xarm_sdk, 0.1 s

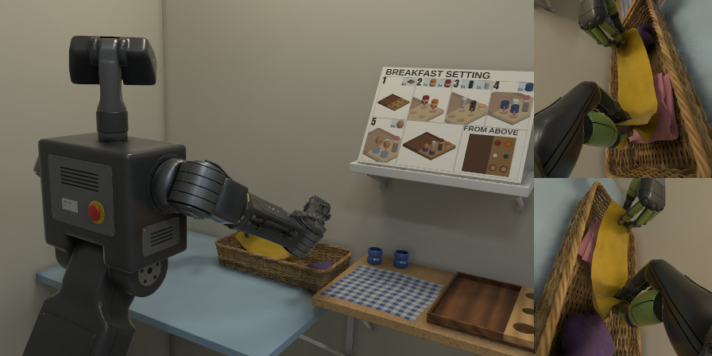R 690 -91 112, 43 1 -90, 28 95 15, 0, tips 15 38 124, 22 51 126, 4 52 125, -13 47 121, -28 49 110. L 689 124 110, 43 0 -90, -30 94 -14, 0, tips 14 -37 125, 22 -50 126, 4 -51 126, -12 -47 122, -28 -49 109. Base. Camera -708 -872 707, 81 53 -23, 55 -83 2
right.set_servo_cartesian([689.5, -90.6, 112.1, 170.7, 23.8, 159.9])
right.set_gripper_position(0)
right.move_thumb(14.9, 38.1, 124.4)
right.move_index(21.7, 51.2, 125.9)
right.move_middle(4.5, 51.8, 125.1)
right.move_ring(-12.9, 47.2, 121.3)
right.move_little(-27.9, 48.8, 109.5)
left.set_servo_cartesian([689.4, 123.9, 109.6, -171.0, 23.8, -158.5])
left.set_gripper_position(0)
left.move_thumb(14.0, -37.3, 125.2)
left.move_index(22.0, -50.1, 125.6)
left.move_middle(3.8, -51.5, 125.6)
left.move_ring(-12.4, -47.0, 122.1)
left.move_little(-28.0, -49.1, 109.3)
base.move(0.0, 0.0, 0.0)

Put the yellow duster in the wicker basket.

right.set_servo_cartesian([689.7, -88.9, 85.4, 170.6, 23.8, 159.8])
right.move_thumb(19.6, 72.9, 105.8)
right.move_index(18.6, 30.3, 115.3)
right.move_middle(4.9, 41.9, 120.0)
right.move_ring(-12.7, 47.5, 122.0)
right.move_little(-27.8, 48.8, 109.5)
left.set_servo_cartesian([690.1, 123.4, 83.9, -170.9, 23.9, -158.5])
left.move_thumb(19.8, -75.7, 105.5)
left.move_index(17.9, -27.9, 114.8)
left.move_middle(4.8, -41.1, 120.3)
left.move_ring(-12.4, -46.7, 122.0)
left.move_little(-27.9, -49.0, 109.3)
